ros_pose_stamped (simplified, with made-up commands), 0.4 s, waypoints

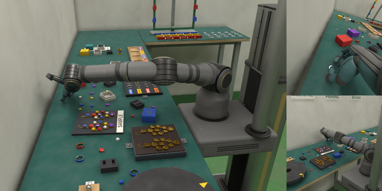R 655 -115 6, 47 -16 -87, -32 -95 0, 9, tips 14 24 90, 15 55 91, 5 37 62. Base. Camera 465 894 504, -12 -89 -45, -99 14 0
pose: {position: {x: 0.6550, y: -0.1152, z: 0.0061}, orientation: {x: 0.953, y: -0.156, z: 0.255, w: 0.041}}
gripper: {position: 0.0094}
thumb: {thumb_x: 0.0141, thumb_y: 0.0237, thumb_z: 0.0901}
index: {index_x: 0.0147, index_y: 0.0549, index_z: 0.0912}
middle: {middle_x: 0.0055, middle_y: 0.0366, middle_z: 0.0620}
base: {forward: 0.0000, left: 0.0000, turn_left: 0.000}

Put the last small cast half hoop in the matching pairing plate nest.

pose: {position: {x: 0.6570, y: -0.1160, z: -0.0038}, orientation: {x: 0.952, y: -0.162, z: 0.255, w: 0.043}}
gripper: {position: 0.0093}
thumb: {thumb_x: 0.0142, thumb_y: 0.0236, thumb_z: 0.0901}
index: {index_x: 0.0139, index_y: 0.0546, index_z: 0.0919}
middle: {middle_x: 0.0046, middle_y: 0.0367, middle_z: 0.0623}
base: {forward: 0.0000, left: 0.0001, turn_left: 0.000}
